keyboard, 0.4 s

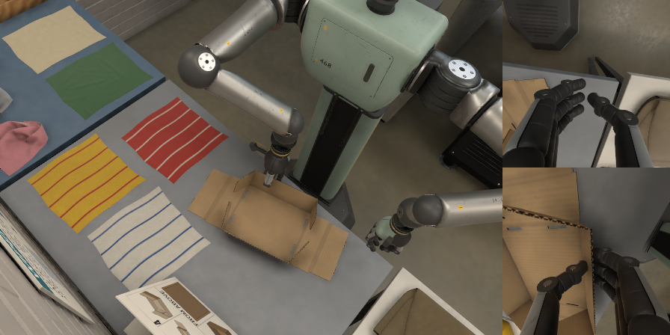R 157 1158 625, -9 98 -19, 42 21 88, 0, tips 0 -5 143, 23 10 146, 0 10 145, -23 10 145. L 481 1129 414, 0 100 0, 78 0 -63, 3, tips 0 11 145, 23 -10 147, 0 -10 147, -23 -9 146. Base. Camera 1202, 7 86 50, 100 -8 0

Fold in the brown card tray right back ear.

L> d29 f10 s13 q11
